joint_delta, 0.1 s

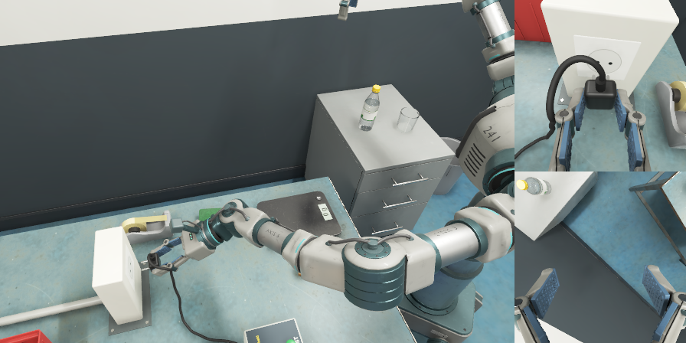R joints 144 30 -124 63 -52 103 -155, 553 -270 1196, 0 0 -100, 0 100 0, 96. L joints 105 54 -122 78 33 -54 -78, 700 544 894, 66 56 -50, 67 -74 6, 35. Torso joints 279. Base. Camera 317 835 1650, 29 -63 -72, -90 -44 2

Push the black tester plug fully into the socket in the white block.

L495498499494478505479490 B500500500
